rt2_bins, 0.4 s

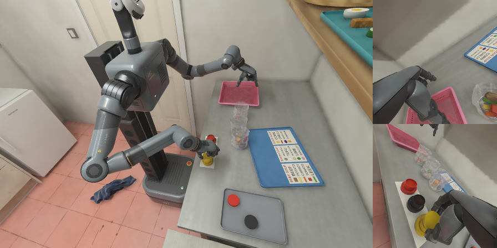R 391 -184 66, 0 0 -100, 82 57 0, 44, tips 17 15 123, 26 75 125, 6 76 124, -14 43 56. L 566 297 188, 0 0 -100, -98 -18 0, 69, tips 17 13 122, 29 -101 125, 6 -44 75, -13 -40 66. Base. Camera 503 -676 780, -27 67 -69, 96 25 -13

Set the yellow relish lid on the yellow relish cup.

0 127 129 124 128 128 128 178 127 128 127 128 128 128 128 128 128 128 128 128 128 128 128 128 128 128 71 128 128 128 128 128 128 128 128 128 128 128 128 128 128 128
